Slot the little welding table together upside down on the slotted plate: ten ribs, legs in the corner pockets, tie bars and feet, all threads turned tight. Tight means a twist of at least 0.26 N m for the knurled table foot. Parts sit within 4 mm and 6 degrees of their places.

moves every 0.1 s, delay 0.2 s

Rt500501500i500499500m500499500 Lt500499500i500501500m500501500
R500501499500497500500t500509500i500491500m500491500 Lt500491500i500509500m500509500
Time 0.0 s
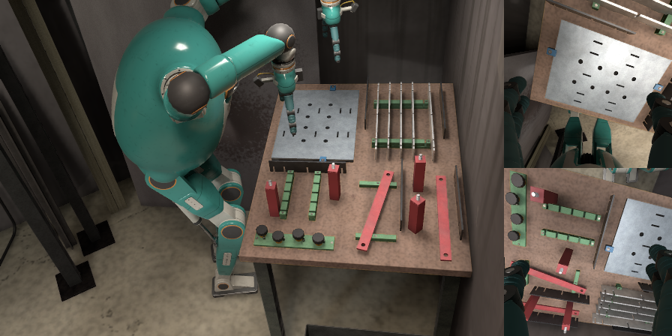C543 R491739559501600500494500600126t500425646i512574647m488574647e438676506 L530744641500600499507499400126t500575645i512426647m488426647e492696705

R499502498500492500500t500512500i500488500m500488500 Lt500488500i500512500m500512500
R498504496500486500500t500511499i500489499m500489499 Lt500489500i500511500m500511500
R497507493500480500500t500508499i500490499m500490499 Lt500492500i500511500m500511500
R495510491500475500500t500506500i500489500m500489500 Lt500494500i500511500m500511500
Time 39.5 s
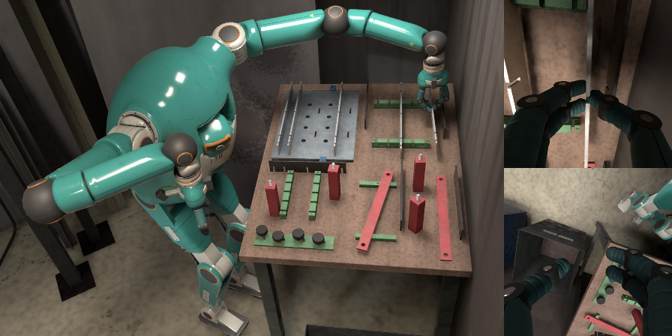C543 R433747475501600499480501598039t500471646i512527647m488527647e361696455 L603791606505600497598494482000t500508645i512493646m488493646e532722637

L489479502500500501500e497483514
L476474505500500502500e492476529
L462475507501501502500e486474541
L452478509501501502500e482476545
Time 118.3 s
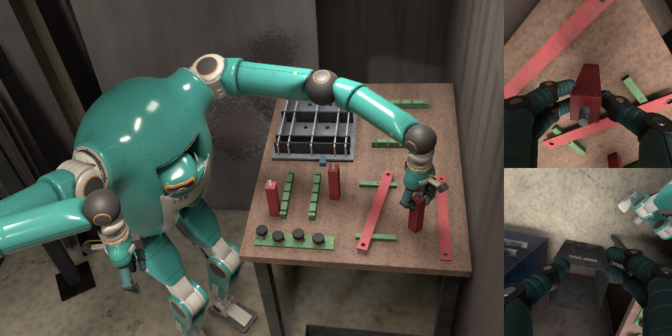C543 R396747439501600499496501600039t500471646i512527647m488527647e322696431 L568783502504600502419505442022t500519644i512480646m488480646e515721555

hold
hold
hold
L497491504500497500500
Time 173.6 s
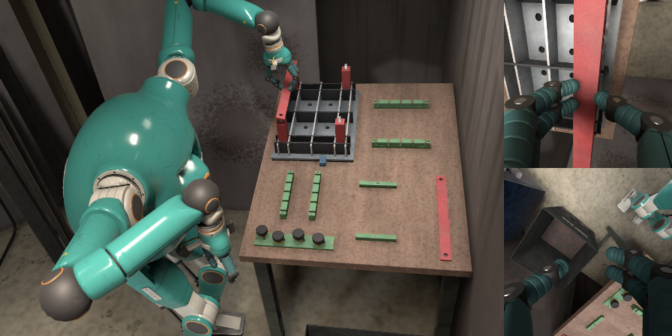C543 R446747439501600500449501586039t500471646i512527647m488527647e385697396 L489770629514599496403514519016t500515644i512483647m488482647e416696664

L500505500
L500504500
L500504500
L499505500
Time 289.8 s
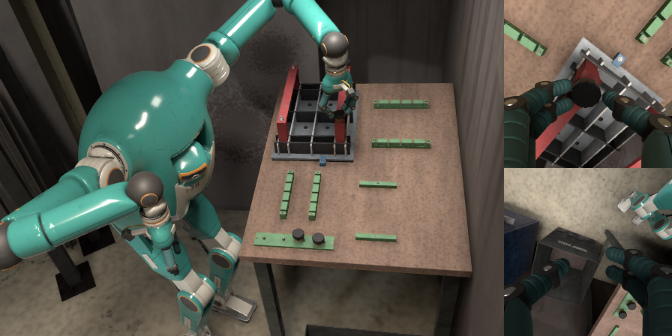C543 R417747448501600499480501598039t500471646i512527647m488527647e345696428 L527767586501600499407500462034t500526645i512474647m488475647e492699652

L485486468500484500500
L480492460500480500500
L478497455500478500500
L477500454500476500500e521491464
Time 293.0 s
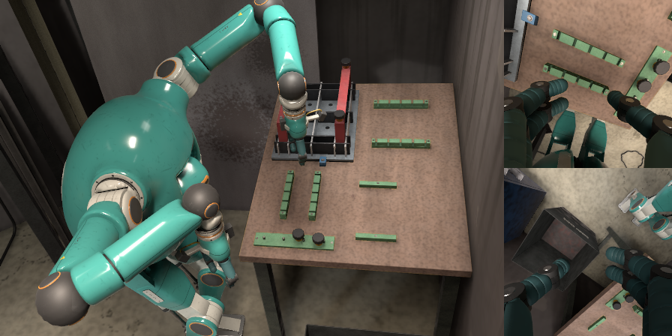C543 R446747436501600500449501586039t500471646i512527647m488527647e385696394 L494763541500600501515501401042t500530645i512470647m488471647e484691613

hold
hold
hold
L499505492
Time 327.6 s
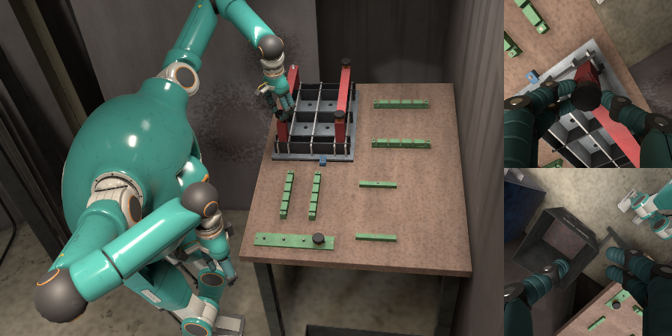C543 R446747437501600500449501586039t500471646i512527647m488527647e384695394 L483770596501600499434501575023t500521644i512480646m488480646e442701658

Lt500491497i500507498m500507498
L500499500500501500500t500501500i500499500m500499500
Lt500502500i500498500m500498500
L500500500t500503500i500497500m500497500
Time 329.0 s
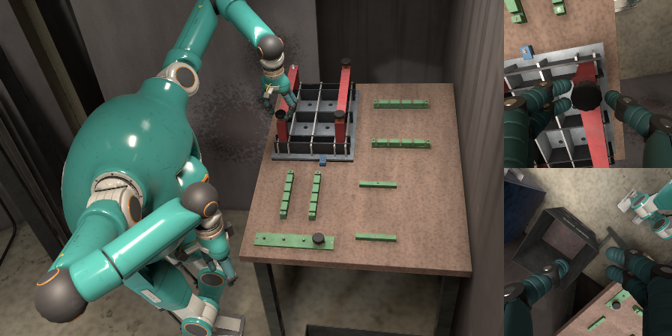C543 R446747437501600500449501586039t500471646i512527647m488527647e384695394 L483770596501600499409501541036t500527645i512474647m488474646e442701658

L500500499500446500500
L500500499500449500500
L500500499500468500500
L500500500
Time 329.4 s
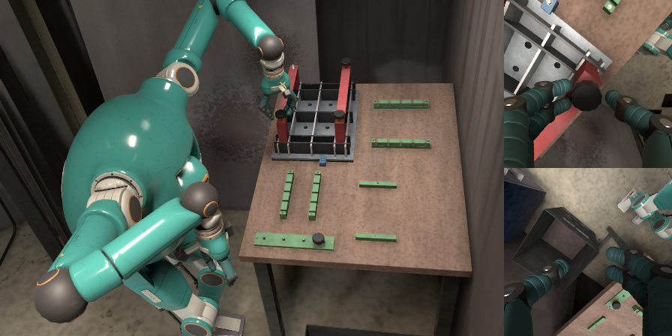C543 R446747437501600500449501586039t500471646i512527647m488527647e384695394 L483770595500600499413500452037t500528646i512474647m488474646e443701658

L500500500500498500500
Lt500495500i500504500m500504500
Li500505500
Lt500494500i500505500m500504500
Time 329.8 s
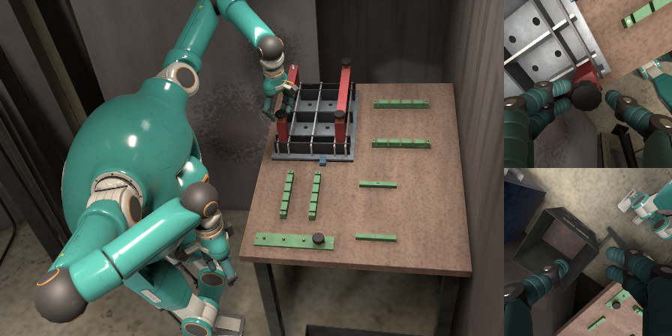C543 R446747437501600500449501586039t500471646i512527647m488527647e384695394 L483770595500600499430500429037t500528646i512474647m488474646e443702658

Lt500495500i500501500m500504500
Lt500499500m500501500
Lt500487495i500511497m500509497
Lt500476489i500520493m500518493
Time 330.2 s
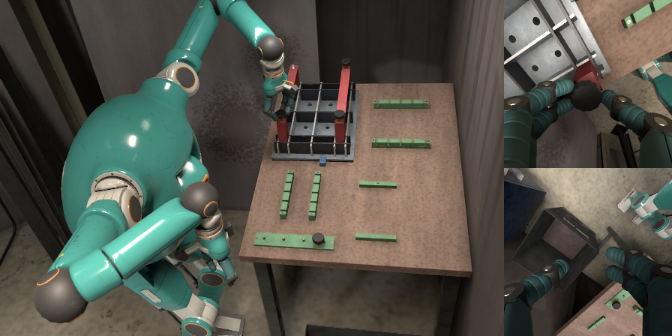C543 R446747437501600500449501586039t500471646i512527647m488527647e384695394 L483770595500600499430500429026t500521645i512478647m488478646e443702658

Lt500476489i500520493m500519493
Lt500475488i500520492m500519493
Lt500473486i500523491m500521492
Lt500470484i500525489m500524490
Lt500469483i500526489m500525490
hold
L500499501500502500500
L500499501500510500500
L500499501500519500500t500471485i500524490m500523491
L500499501500524500500i500525490
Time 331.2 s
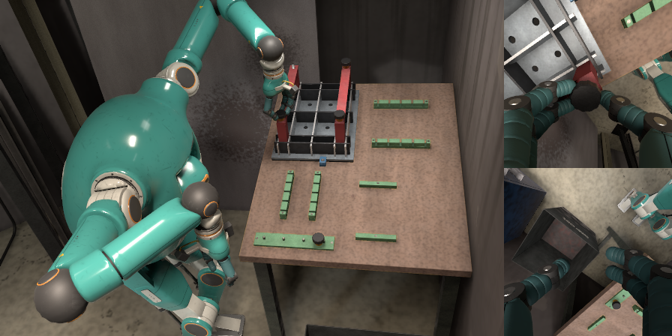C543 R446747437501600500449501586039t500471646i512527647m488527647e384695394 L483770595500600499429500430023t500520645i512479646m488479646e443702658

L500499500500524500500t500469483i500526489m500524490
L501499500500519500500
L501499500500513500500
L500500500500498500500
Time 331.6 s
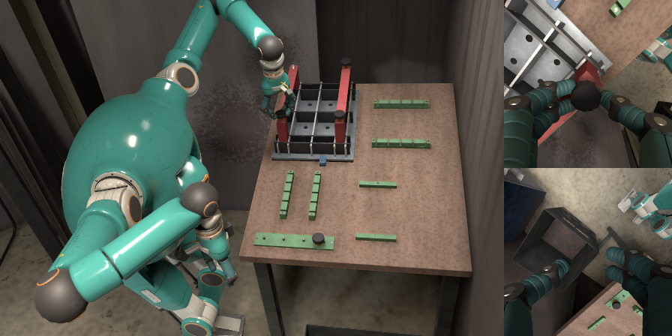C543 R446747437501600500449501586039t500471646i512527647m488527647e384695394 L482770595501600499411500455023t500520645i512479646m488480646e443702658

hold
hold
hold
hold
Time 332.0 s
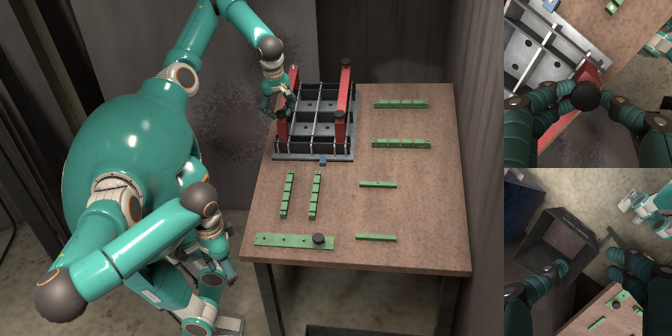C543 R446747437501600500449501586039t500471646i512527647m488527647e384695394 L483770595501600499409500458023t500520644i512479646m488480646e443702658

Lt500476489i500520493m500519493
L500501500t500492497i500507498m500507498
Lt500501500i500499500m500499500
L500500500t500502500i500498500m500498500
L500499500t500502500i500497500m500497500
L500496500t500503500i500496500m500496500
L500488500t500507500i500494500m500493500
L500482498500499500500
L502480490500495500500
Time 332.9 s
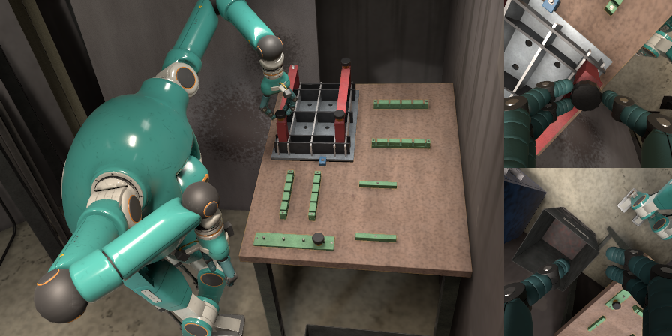C543 R446747437501600500449501586039t500471646i512527647m488527647e384695394 L483769595501600499409500458031t500524645i512475646m488476646e442701658

L505483479500490500500i500499500
L508490467500484500500
L510497456500479500500
L511503451500477500500e559534464
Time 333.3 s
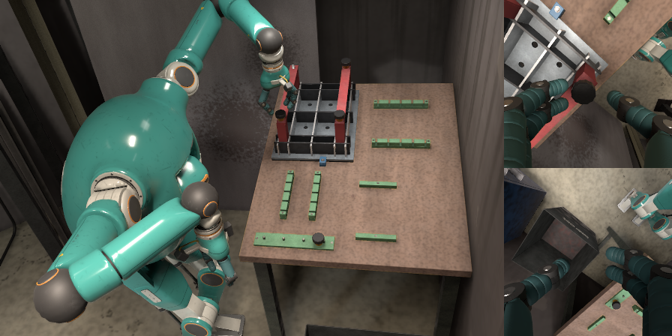C543 R446747437501600500449501586039t500471646i512527647m488527647e384695394 L483761591501600499412500452042t500530645i512471646m488471646e448706657

L510506449500476500500e552522459
L510509450500475500500e543510458
L510511450499475500500e536507458
L510513450499476500500e532504457
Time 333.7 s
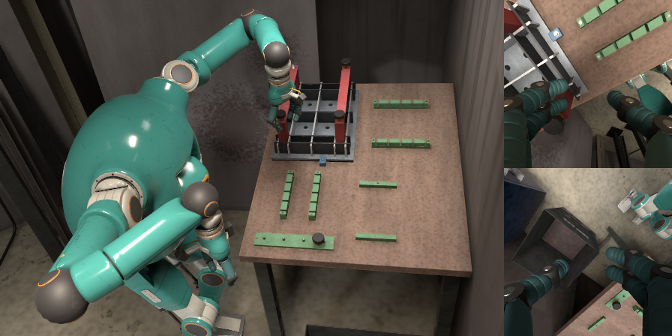C543 R446747437501600500449501586039t500471646i512527647m488527647e384696394 L487762571500600500433500426042t500530645i512471646m488470646e472721642

L510515451499476500500e527502457
L510515452500476500500e523505456
L510516452499476500500e520510455
L510519453499477500500
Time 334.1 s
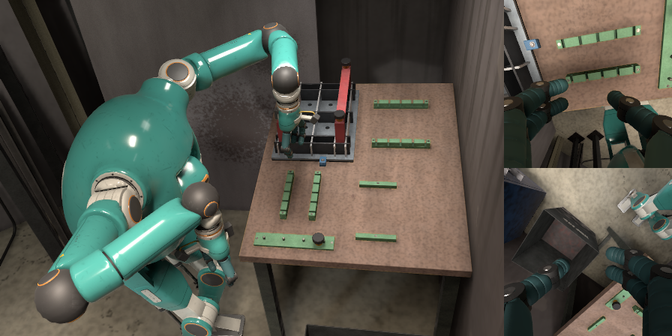C543 R446747437501600500449501586039t500471646i512527647m488527647e384695395 L491767549500600500464500407042t500530645i512471646m488470646e486722622

L510518453500477499500
L510518453500477499500
L509521454499478500500
L509523455499478500500
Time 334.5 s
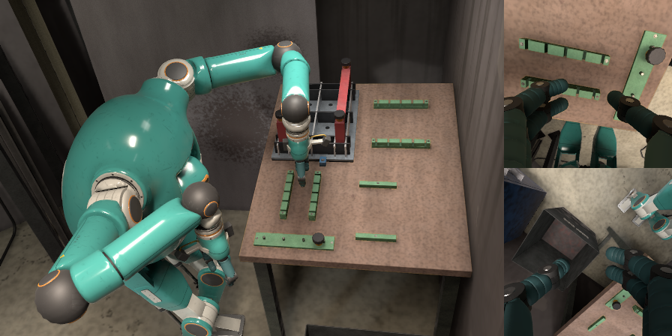C543 R446747437501600500449501586039t500471646i512527647m488527647e384696394 L495775528499600500499500400042t500530645i512471646m488470646e493727602

L509525456499479499500
L508526461500481499500
L507526468500484499500
L505522479499490499500
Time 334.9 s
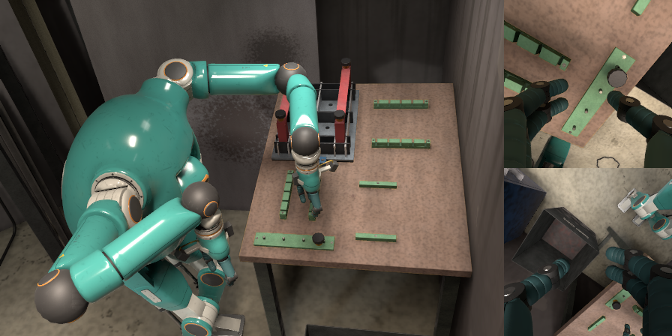C543 R446747437501600500449501586039t500471646i512527647m488527647e384696394 L498785508499600500532500405042t500530645i512471646m488470646e494733582

L502518489499495500500
L500510496
L500503499
hold
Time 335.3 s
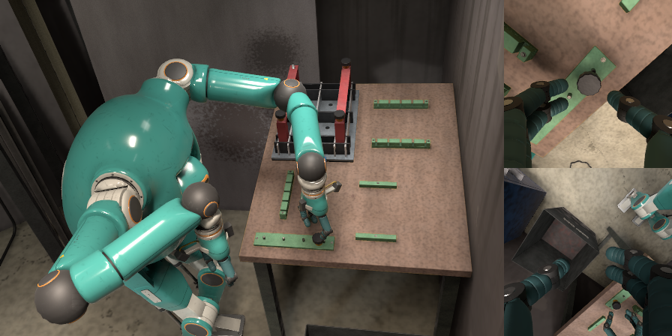C543 R446747437501600500449501586039t500471646i512527647m488527647e384696394 L500793498500600500547500412042t500530645i512471646m488470646e492738572

hold
L501505500500499499500
L502511500
L502513500
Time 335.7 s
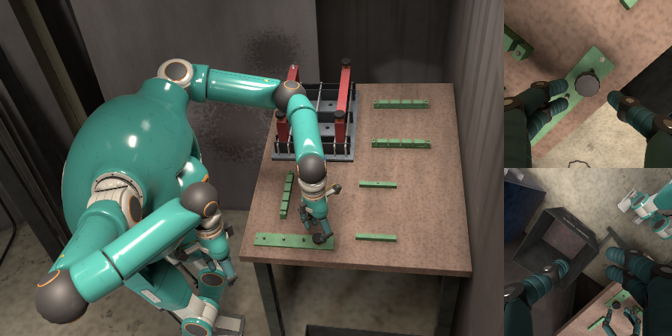C543 R446747437501600500449501586039t500471646i512527647m488527647e384696394 L500795497500600500548500412042t500530645i512471646m488470646e492738572

L501511500
L500510500
L499508500
L500505500
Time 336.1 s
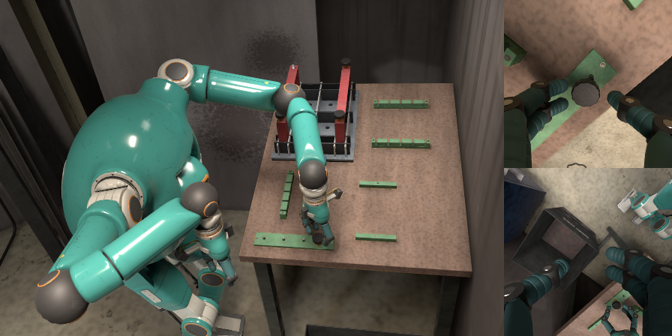C543 R446747437501600500449501586039t500471646i512527647m488527647e384696394 L501800497500600500548500413042t500530645i512471646m488470646e492741572

hold
L500500500
Lt500497500i500504500m500503500
Lt500496500i500505500m500504500
hold
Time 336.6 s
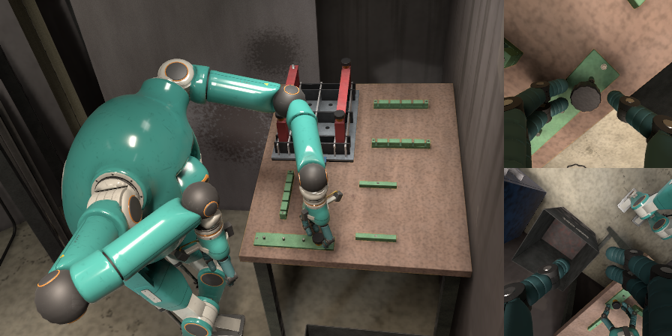C543 R446747437501600500449501586039t500471646i512527647m488527647e384696394 L501802497500600500548500413042t500530645i512471646m488470646e491742572

Lt500496500i500505500m500504500
Li500505500m500504500
Lt500496500i500505500
Lt500496501i500505500m500504501
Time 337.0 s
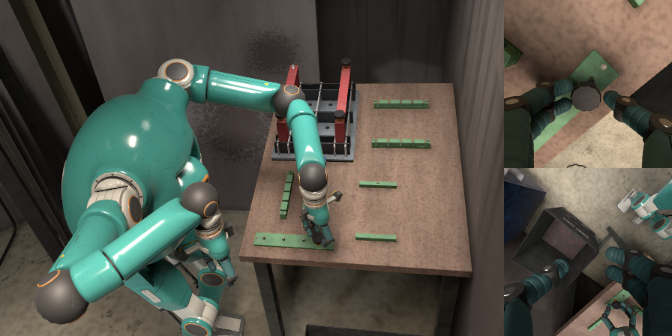C543 R446747437501600500449501586039t500471646i512527647m488527647e384696394 L501802497500600500548499413032t500525645i512477646m488475646e491742572

Lt500499501i500500501
Li500501500m500499500
Lt500487495i500511496m500509497
Lt500477490i500519493m500517494
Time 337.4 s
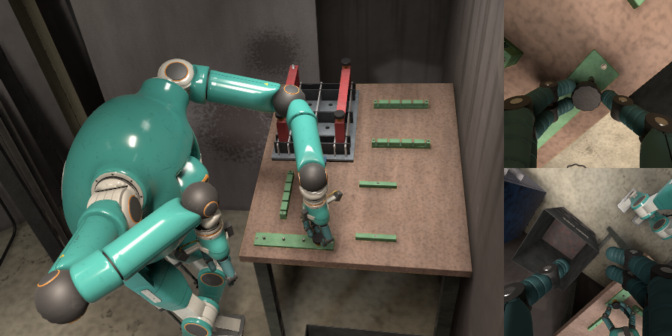C543 R446747437501600500449501586039t500471646i512527647m488527647e384696394 L501802497500600500548499413028t500523646i512478647m488478647e491742572

Lt500476489i500519492m500518493
L500499500i500520492m500519493
L500496500
L500491500
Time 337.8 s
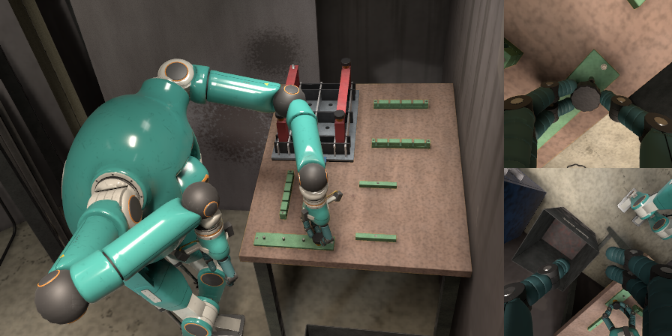C543 R446747437501600500449501586039t500471646i512527647m488527647e384696394 L501802497500600500548499413024t500520645i512480646m488479646e491742572

L500485500
L500482500
L500488500
L500496500
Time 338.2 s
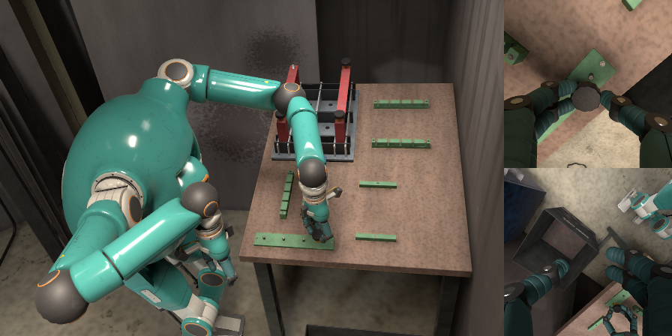C543 R446747437501600500449501586039t500471646i512527647m488527647e384696394 L501797497500600500548499413024t500520645i512481646m488479646e492740572

hold
hold
L501492506500496500500
L501484514500490500500
L502480527500482500500
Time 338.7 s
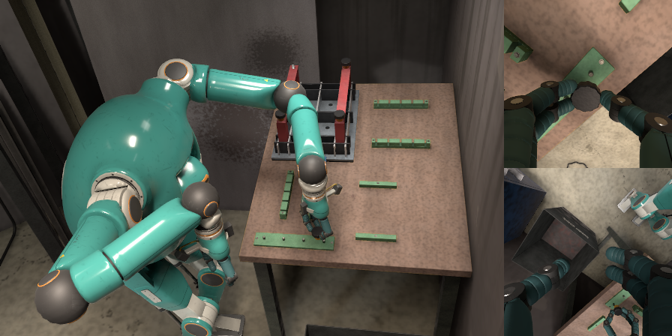C543 R446747437501600500449501586039t500471646i512527647m488527647e384696394 L501795497500600500548499413024t500520645i512481646m488479646e492738572

L503479538500475500500
L504480547500470500500
L504481550500467500500t500474488i500522491m500521492
L503483551500466501500t500471486i500525490m500524491
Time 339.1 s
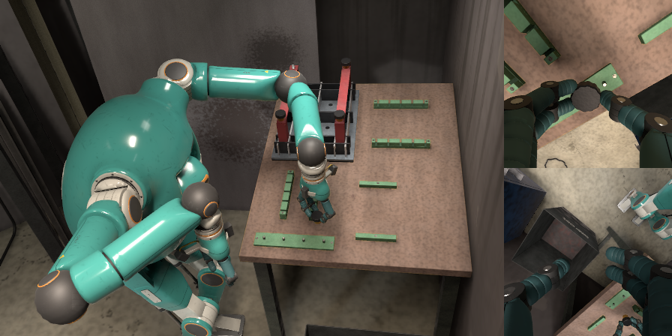C543 R446747437501600500449501586039t500471646i512527647m488527647e384696394 L502788508501600500569499428024t500520645i512481646m488479646e494735583

L502484552500465500500t500469483i500527488m500526489
L501486553500465500500
L501486552500466501500
L501486552500465501500t500469484
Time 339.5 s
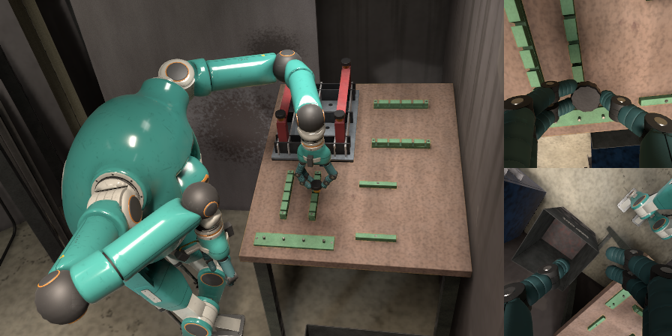C543 R446747437501600500449501586039t500471646i512527647m488527647e384696394 L504780530501600499596499471023t500520644i512481646m488479646e492732604

L500487552500465501500
L500488553500465500500
L499488553500465500500
L498489553500465501500
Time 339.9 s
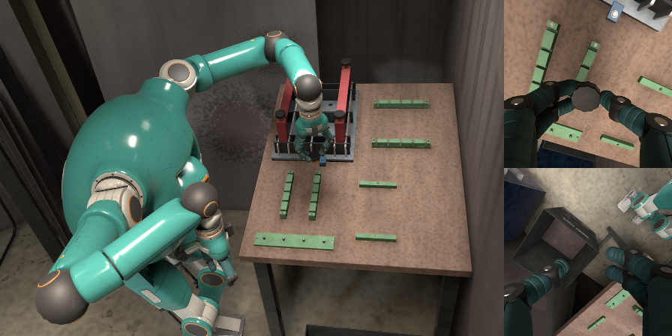C543 R446747437501600500449501586039t500471646i512527647m488527647e384696394 L505774550501600499599499517023t500520644i512481646m488479646e485728625

L498489553500465501500
L498489553501465501500
L497490553501465500500
L496491553500465500500
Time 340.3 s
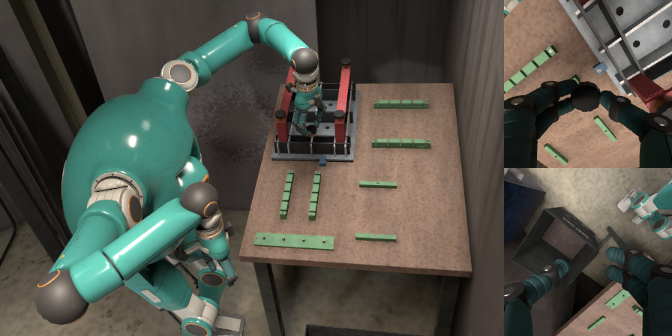C543 R446747437501600500449501586039t500471646i512527647m488527647e384696394 L505769577501600499572500570023t500520644i512481646m488479646e470720644

L495491554500465500500
L495491554500465500500
L494491553500464500500
L494492553500464501500
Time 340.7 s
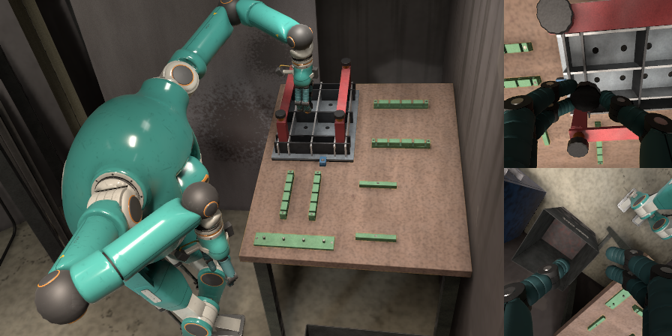C543 R446747437501600500449501586039t500471646i512527647m488527647e384696394 L504765597501600499532501595023t500520644i512481646m488479646e453709655

L493493554500465500500
L492494554501465500500
L492495553501465500500e474482499
L492497553500465500500
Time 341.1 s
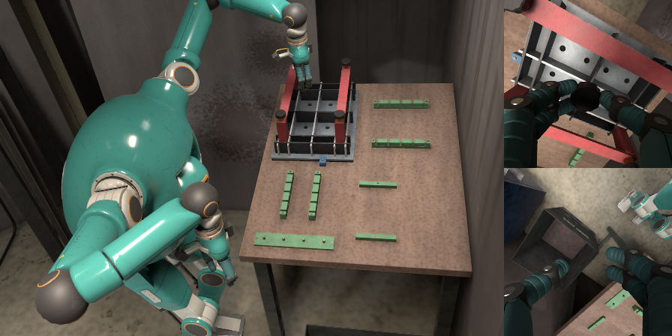C543 R446747437501600500449501586039t500471646i512527647m488527647e384696394 L502762624501600499472502596023t500520644i512481646m488479646e436695659

L491498553500465500500
L490501550500467501500
L491503544500470500500
L494508531500479500500
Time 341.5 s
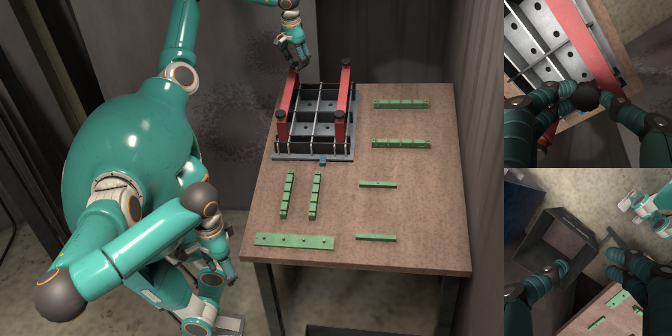C543 R446747437501600500449501586039t500471646i512527647m488527647e384695395 L500760644501600499431502572023t500520644i512481646m488479646e426688658

L496511519501487500500
L498508508
hold
L500500500500500500500
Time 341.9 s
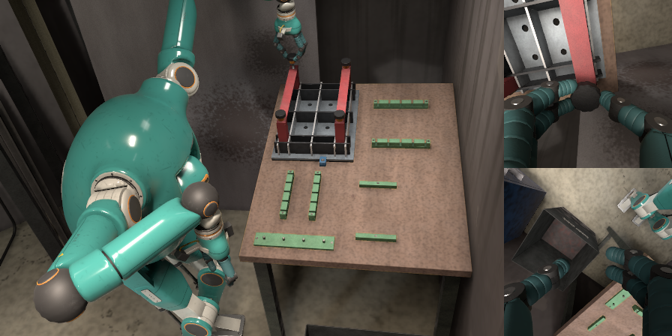C543 R446747437501600500449501586039t500471646i512527647m488527647e384695395 L497763662501600499408501539023t500520644i512481646m488479646e424686657

hold
L500500500500499500500
L500502500500496500500
L501503500500491500500
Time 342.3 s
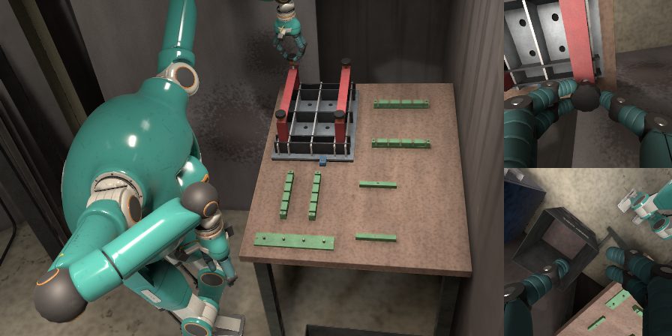C543 R446747437501600500449501586039t500471646i512527647m488527647e384695395 L497764663501600499407501538023t500520644i512481646m488479646e424686657

L501504499500489500500
L501504499500489500500
L501505500
L501505500500498500500
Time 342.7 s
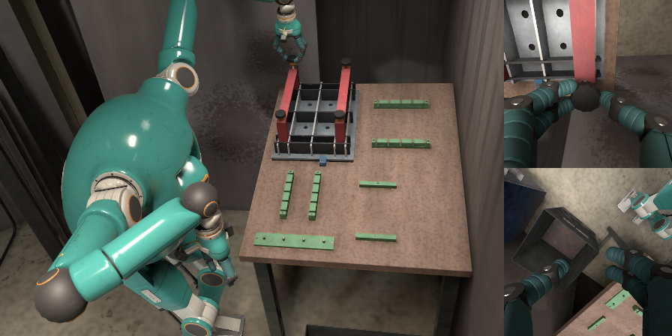C543 R446747437501600500449501586039t500471646i512527647m488527647e384695395 L497765662501600499403501525023t500520644i512481646m488479646e425686657

L500505500
L499506500
L499505500
L500503500
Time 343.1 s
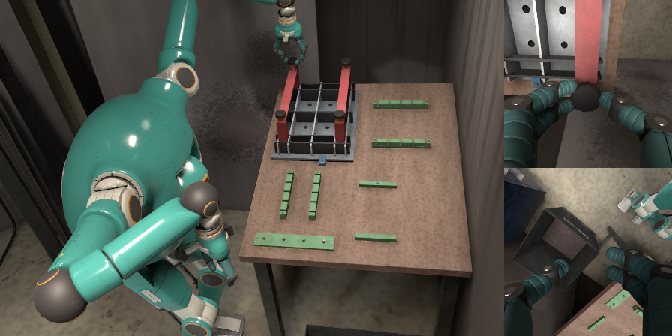C543 R446747437501600500449501586039t500471646i512527647m488527647e384695395 L497768662501600499402501521023t500520644i512481646m488479646e426687657

L500500500
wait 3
Lm500527488
hold
L500500500500509500500
L500500500500530500500t500471485i500526489m500526489
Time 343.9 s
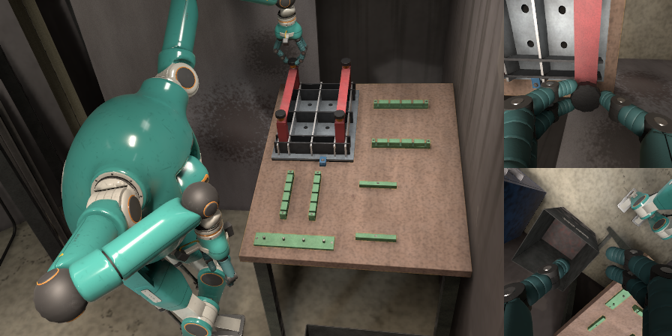C543 R446747437501600500449501586039t500471646i512527647m488527647e384695395 L497768663501600499402501521023t500520644i512481646m488479646e426687657

L500500500500548501500t500476490i500521492m500521492
L500500501500554501500t500479491i500519493m500519493
L501500501500555500500
L501500500500556500500t500478491
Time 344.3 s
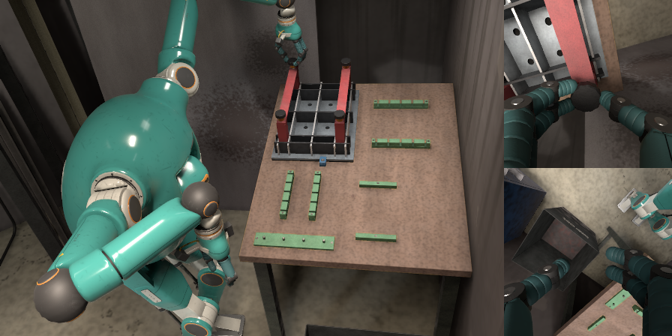C543 R446747437501600500449501586039t500471646i512527647m488527647e384695395 L497768663501600499419502558023t500520644i512481646m488479646e426687657

L501500500500556500500e499505503
L501501500500556500500
L501501500500555500500
L501500500500556500500t500476489i500520492m500520492
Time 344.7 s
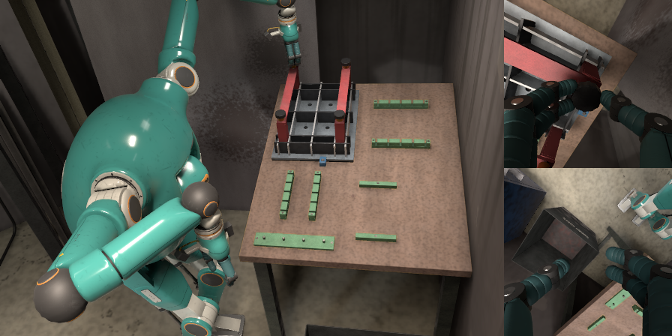C543 R446747437501600500449501586039t500471646i512527647m488527647e384695395 L497768663501600499478501598024t500521645i512481646m488479646e426689658

L501500499500556500500t500473487i500523491m500523490
L501501499500555500500t500471486i500524490m500524490
L501500499500555500500e499504502
L500500499500556500500t500470485i500525489m500525489
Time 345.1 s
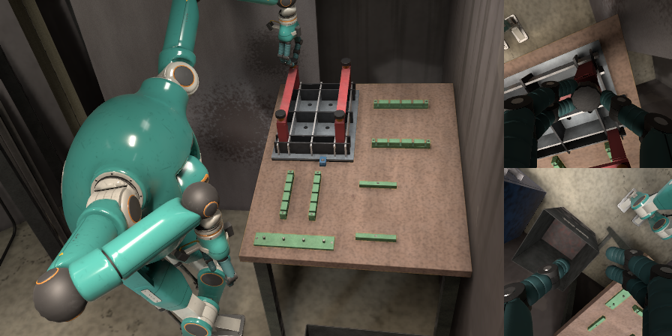C543 R446747437501600500449501586039t500471646i512527647m488527647e384695395 L498768663501600499566501575023t500521645i512481646m488479646e426690659

L500501499500556500500t500469484i500526489m500526489
L500500499500556500500
L500500499500556500500
L500500499500555500500
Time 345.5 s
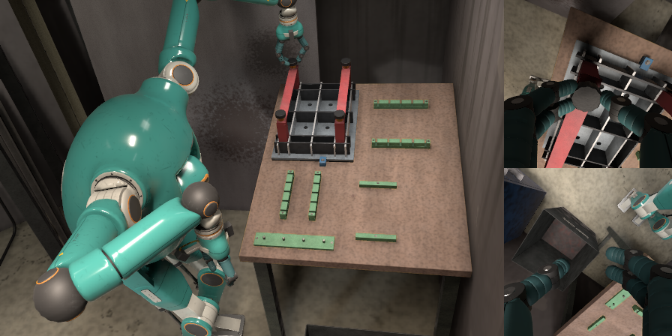C543 R446747437501600500449501586039t500471646i512527647m488527647e384695395 L498768663501600499599500512023t500521645i512481646m488480646e426691659

L500500499499555500500e498504502
L500500499499556500500
L499500499500556499500
L499500499500555500500
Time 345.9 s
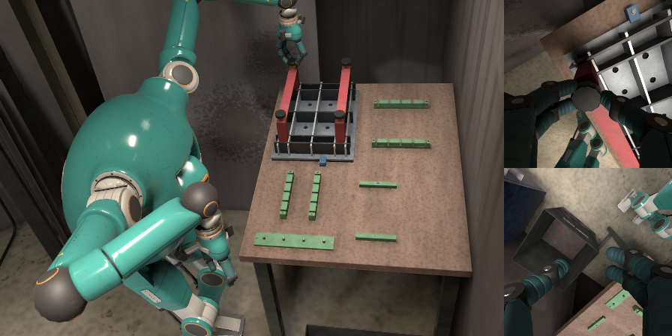C543 R446747437501600500449501586039t500471646i512527647m488527647e384695395 L498768662500600499576499435023t500521645i512481646m488480646e425691660

L499500499500555500500
L499500500500555500500
L499500500500556500500
L499500500499556500500e498504502
